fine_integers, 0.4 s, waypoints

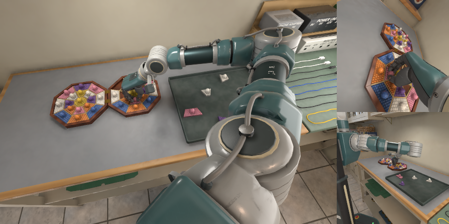R 479 -239 833, 3 2 -100, 75 65 4, 8, tips 14 34 124, 23 57 125, 6 58 126, -10 43 56, -22 41 51. Base. Head -46 57. Camera 101 -55 1343, 37 -39 -84, -72 -69 0
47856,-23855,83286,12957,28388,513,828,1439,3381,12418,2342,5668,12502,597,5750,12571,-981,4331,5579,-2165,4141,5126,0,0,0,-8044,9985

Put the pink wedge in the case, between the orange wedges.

47885,-23895,83420,12995,28486,561,1275,1470,3104,12410,2346,5861,12529,604,6012,12563,-992,4358,5556,-2072,4013,5259,-34,-25,-8,-8027,9979
